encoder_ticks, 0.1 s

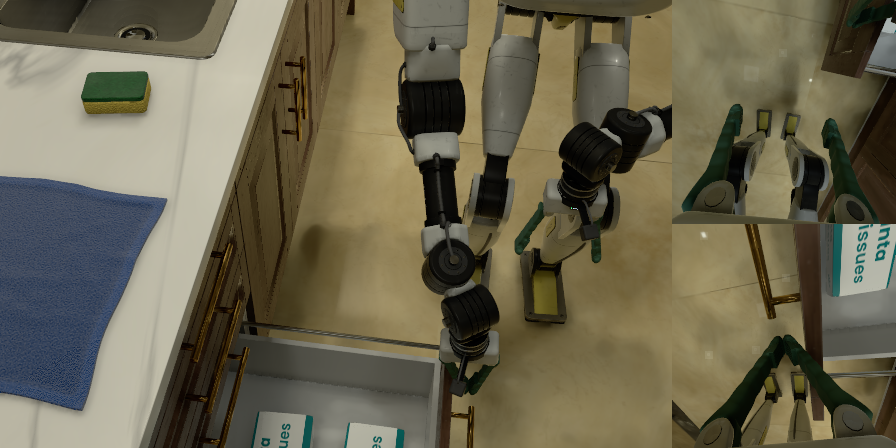R joints 57 -4 -13 44 -20 -65 32, 556 -128 220, -4 11 -99, 0 -99 -11, 0. L joints 36 1 -50 104 5 -104 46, 355 5 400, 0 0 -100, 0 -100 0, 124. Torso joints 323. Camera 1305 -263 1518, -64 -10 -76, -15 99 0
2696,1999,1896,2546,1825,1303,2412,0,2456,2057,1474,3228,2105,864,2566,124,323

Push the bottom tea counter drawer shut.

2675,2041,1860,2599,1847,1279,2420,0,2456,2057,1474,3228,2105,864,2567,124,323
